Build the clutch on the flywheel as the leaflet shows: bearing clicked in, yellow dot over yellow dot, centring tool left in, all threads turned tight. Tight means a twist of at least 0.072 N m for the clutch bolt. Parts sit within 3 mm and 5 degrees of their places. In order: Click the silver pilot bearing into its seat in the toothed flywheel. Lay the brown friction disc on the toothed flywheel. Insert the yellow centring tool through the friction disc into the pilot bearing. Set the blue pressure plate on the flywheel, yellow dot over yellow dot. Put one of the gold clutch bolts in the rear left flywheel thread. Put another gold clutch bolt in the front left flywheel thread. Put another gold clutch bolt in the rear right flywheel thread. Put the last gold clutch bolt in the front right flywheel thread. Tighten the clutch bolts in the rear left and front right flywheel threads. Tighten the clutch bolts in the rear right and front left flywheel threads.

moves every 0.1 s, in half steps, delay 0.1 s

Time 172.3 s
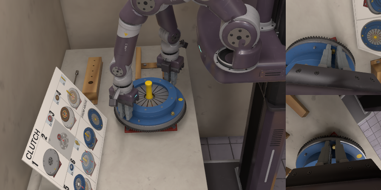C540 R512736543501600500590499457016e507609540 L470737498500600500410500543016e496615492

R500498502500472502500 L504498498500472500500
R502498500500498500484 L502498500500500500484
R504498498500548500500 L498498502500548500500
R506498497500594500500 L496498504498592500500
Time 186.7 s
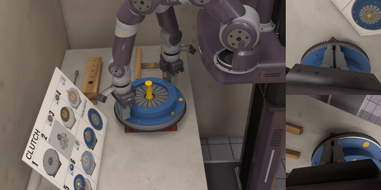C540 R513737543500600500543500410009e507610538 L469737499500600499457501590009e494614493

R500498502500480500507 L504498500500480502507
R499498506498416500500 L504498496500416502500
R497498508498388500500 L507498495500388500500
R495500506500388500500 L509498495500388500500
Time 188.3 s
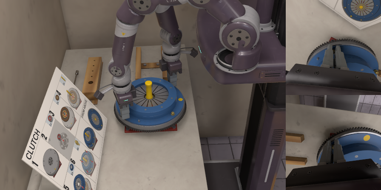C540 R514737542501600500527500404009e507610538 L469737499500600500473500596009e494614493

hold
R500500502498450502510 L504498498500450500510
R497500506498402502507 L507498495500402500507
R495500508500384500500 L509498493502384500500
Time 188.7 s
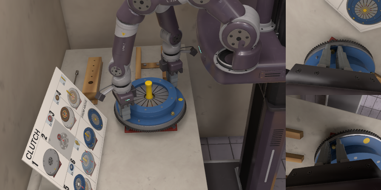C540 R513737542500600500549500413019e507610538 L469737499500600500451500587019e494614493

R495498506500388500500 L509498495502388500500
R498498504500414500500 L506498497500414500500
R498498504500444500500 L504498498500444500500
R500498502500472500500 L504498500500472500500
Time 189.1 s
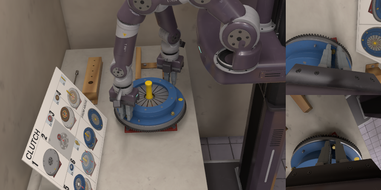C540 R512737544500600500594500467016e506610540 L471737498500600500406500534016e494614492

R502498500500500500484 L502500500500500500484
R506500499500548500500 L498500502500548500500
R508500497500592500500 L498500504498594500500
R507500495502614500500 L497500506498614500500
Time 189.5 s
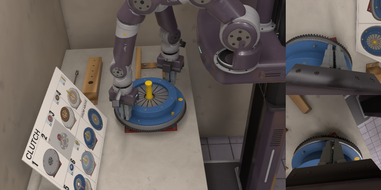C540 R513737544501600500587499452009e506610540 L470737498500600500413500549009e494614492

R505500492502614500500 L497500506500612500500
R503500494500588500500 L499500506500588500500
R502500496498548502510 L502500504500550500510
R500500500498480502507 L504500500500480500507
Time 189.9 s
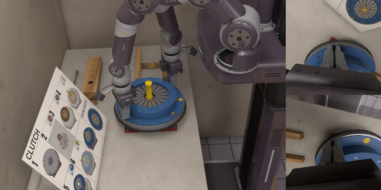C540 R514737542501600500534500406011e507610538 L469737499500600500466500594009e494614493

R497500506500416500500 L504498496500416500500
R495498508500388500500 L507498495502388500500
R495498506500388500500 L509498495502388500500
R498498504500414500500 L506498497500414500500
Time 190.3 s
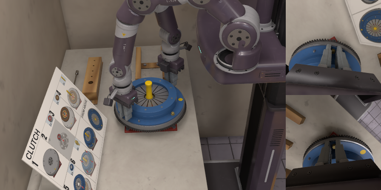C540 R512737543500600500586500450016e506610540 L470737498500600500414500550016e494614492

R498498502500444500500 L504498498500444500500
R500500502500472500500 L504498498500472500500
R502500500500498500484 L502498500500500500484
R506498499500548500500 L500498502498548500500
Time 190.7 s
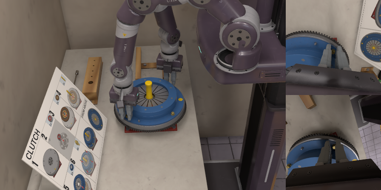C540 R512737544501600500596499473016e506610540 L471737498500600500404500527016e494614492

R508498497500594500500 L498498504498592500500
R507498495500614502500 L497498506500614500500
R507498495502612502500 L497498508500614500500
R505498494500588500500 L499498506500588500500
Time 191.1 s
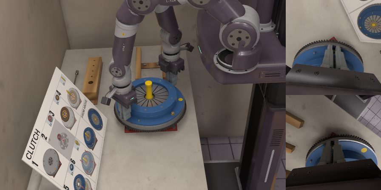C540 R513737543500600500559500419009e507610539 L469737499500600500441500581009e493614493

R502498496498548500510 L502498504500550500510
R500498502498480500507 L504498500500482500507
R497498506500416500500 L504498496502418500500
R497500506500388500500 L507500493502388500500
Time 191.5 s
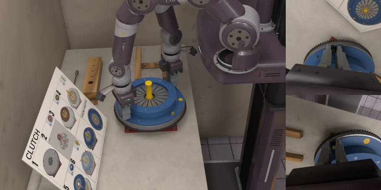C540 R513737543500600500549499413016e507610538 L470737499500600500451500587016e493614493

R495500506500388500500 L509500493500388500500
R496498504500414500500 L506498497500414500500
R498498502500444500500 L506498501500444500500
R502498502500472500500 L504498500500472500500
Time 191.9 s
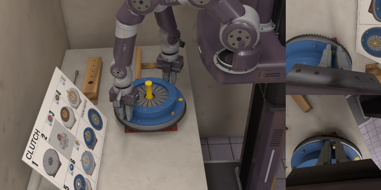C540 R512737544500600500594499467016e506610540 L471737498500600500406500534016e493614492

R502498500500498500484 L502498500500500500484
R504500498500548500500 L498498502500548500500
R508500497500594500500 L496498504498592500500
R507500495500614502500 L497498506498614500500
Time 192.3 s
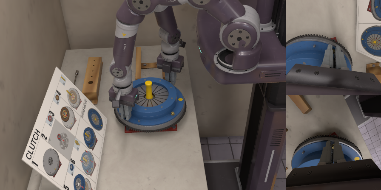C540 R512737543501600500587499452009e506610540 L470737498500600500413500549009e493614492

R507500495502612500500 L497498508500612500500
R505500494500588500500 L499498506500588500500
R502500496500550500510 L502498504500550500510
R500500502500480500507 L504498500500480500507
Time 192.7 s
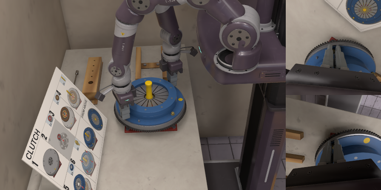C540 R513737542500600500534500406009e507610538 L469737499500600500466500594009e493614493

R497500506498416500500 L506498497502416500500
R497500508498388500500 L507498493502388502500
R495498506498388500500 L507500495500388500500
R496498504500412500500 L506500497500412500500
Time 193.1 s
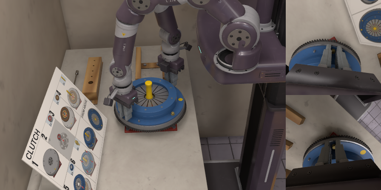C540 R512737543501600500581499441016e506610539 L470737498500600500419500559016e493614493

R498498502500444502500 L506498499500442500500
R500498500500472500500 L504498498500472500500
R502498500500498500484 L502498500500500500484
R506500499500548500500 L500498502500548500500
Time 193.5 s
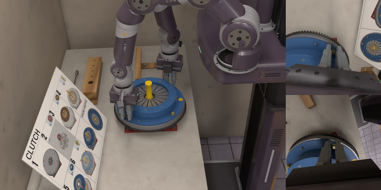C540 R512737544501600500597499474014e506610540 L471737498500600500404500526016e493614492

R506500497502594502500 L495498506500594500500
R507500495502614500500 L497498506498614500500
R507500493500612500500 L497498508500614500500
R505500494500588502500 L499498506500588500500
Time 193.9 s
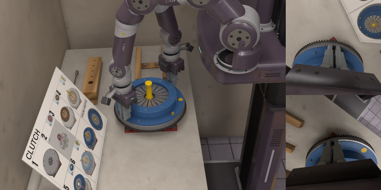C540 R513737543501600500559500420009e507610539 L469737499500600500441500581009e493614493

R502500496500558500500 L502498504500558500500
R502500498500530500500 L502498504500530500500
hold
hold
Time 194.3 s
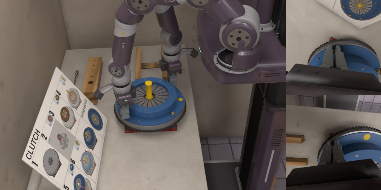C540 R514737542500600500526500403009e507610538 L469737499500600500474500597009e493614493

R500500502498450500510 L504498498500452500510
R497500506498402500507 L507498495500402500507
R495500508500384500500 L507498495502384500500
R495498506500388500500 L509500495502388500500
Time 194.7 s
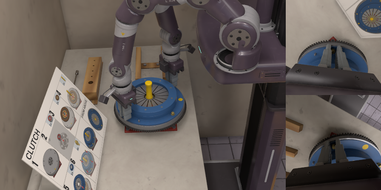C540 R513737543501600500567499425016e507610539 L470737499500600500433500575016e493614493

R498498504500414500500 L507500495500414500500
R498498502500444500500 L506498499500444500500
R500498502500472500500 L504498500500472500500
R502500500500500500484 L502498500500500500484
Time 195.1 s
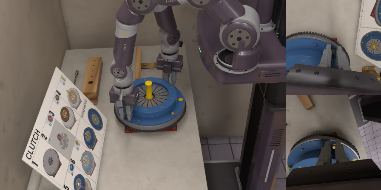C540 R512737544501600500596499473016e506610540 L471737498500600500404500527016e493614492

R506500499500548500500 L498498502500548500500
R508498497500592500500 L498498504498594500500
R507498495502614502500 L497498506498614500500
R507498495502612502500 L497498506500612500500
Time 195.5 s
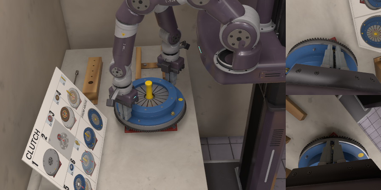C540 R513737543501600500575499434009e506610539 L470737498500600500425500566009e493614493

R505498494500588500500 L499498506500588500500
R502498496498550500510 L502498504500550500510
R500498502498480500507 L504498500500480500507
R497498506498416500500 L505498494502416500500
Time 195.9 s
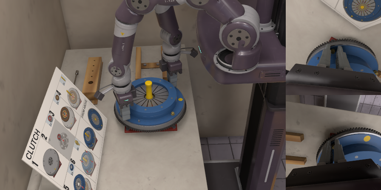C540 R513737542500600500534500406019e507610538 L469737499500600500466500594019e493614493

R497500506500388500500 L507498493502388502500
R495500506500388500500 L507498495500388500500
R498498504500412500500 L506498499500414500500
R498498504500442500500 L506500499500444500500
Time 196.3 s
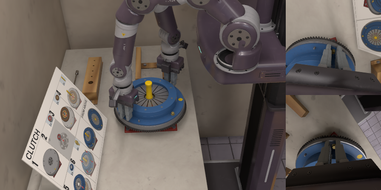C540 R512737543501600500590499457016e506610540 L470737498500600500410500543016e493614492

R500498502500472500500 L506500501500472500500
R502498500500500500484 L502498500500498500484
R506498499500548502500 L498498502500548500500
R506500497500594502500 L498498504498594500500
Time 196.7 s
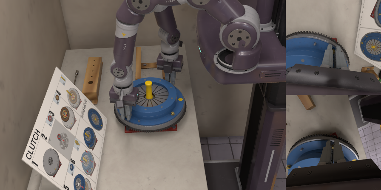C540 R512737544501600500595499468009e506610540 L470737498500600500405500532009e493614493

R507500495500614500500 L497498506498614500500
R505500492500612500500 L497498508500612500500
R503498494500588500500 L499498506500588500500
R502498496500550500510 L502498504500550500510
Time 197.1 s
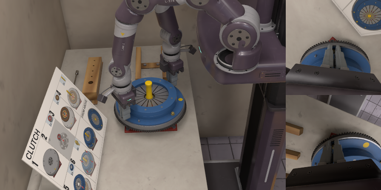C540 R513737543501600500544500410009e507610538 L469737499500600500456500590009e493614493

R498500500500480502507 L504498500500482500507
R497500506500416502500 L504498496502418500500
R497498508498388500500 L507498493502388500500
R495498506498390500500 L509500493500388500500
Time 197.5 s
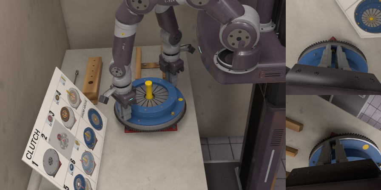C540 R513737543500600500567500426016e507610538 L470737499500600500434500575016e493614493

R496500504500414500500 L508500497500414500500
R498500502500444500500 L506498501500444500500
R500498500500472500500 L502498500500472500500
R502498500500492500484 L502498500500500500484
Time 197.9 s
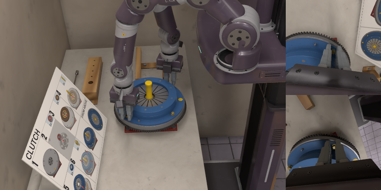C540 R512737544501600499596499473016e506610540 L471737498500600500404500528016e493614493

R502498500500502500500 L498498502500548500500
R500498500500514502500 L496498504500592500500
R504498498502548502500 L497498506500614500500
R506498497502586500500 L497498506500612500500
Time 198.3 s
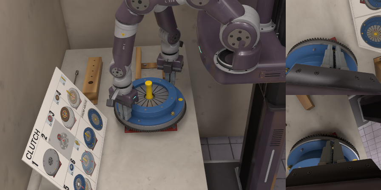C540 R512737544500600500591500459009e506610540 L470737499500600500433500574009e492614493

R507498495500604500500 L499498506500588500500
R507498495500606502500 L502498504500548500510
R505498494500588502500 L504498500500480500507
R502498496500556500510 L504498496500416500500
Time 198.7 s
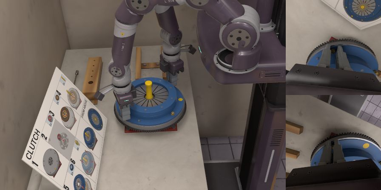C540 R513737543500600500546500411009e507610538 L469737499500600500466500594018e492614493

R500498500498486500507 L507500495500388500500
R497500506498418500500 L507500495500388500500
R497500508500388500500 L506498497500414500500
R497498506500388500500 L506498499500444500500
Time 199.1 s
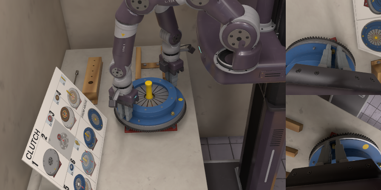C540 R513737543500600500566500425016e507610539 L470737498500600500410500544016e492614493

R498498504500414500500 L504498498500472500500
R498498502500444500500 L502498500500492500484
R500500502500472500500 L502498500
R502500500500490500484 L502498500500506502500
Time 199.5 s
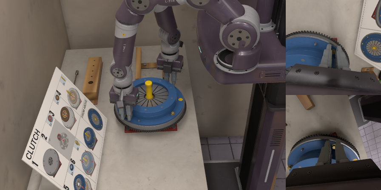C540 R512737544500600500596500473016e506610540 L471737498500600500403500526009e492614492

R502498500500500500500 L502498500500522500500
R500498500500508500500 L502498502500540500500
R502498500500524500500 L500498502500550500500
R502498498500540502500 L500498502500552500500
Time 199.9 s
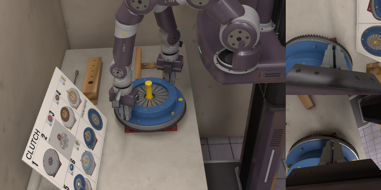C540 R512737544501600500596499471009e506610540 L470737498500600500411500545009e493614493

R504498498500550502500 L500498502500542500500
R504498498500550500500 L502498502500530500500
R502498498500542500500 L502498502500516500500
R502498498500532500500
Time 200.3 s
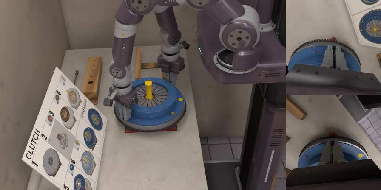C540 R513737543501600500580499440009e506610539 L470737498500600500426500568009e492614493

R502498500500518502500
R500498500
hold
hold
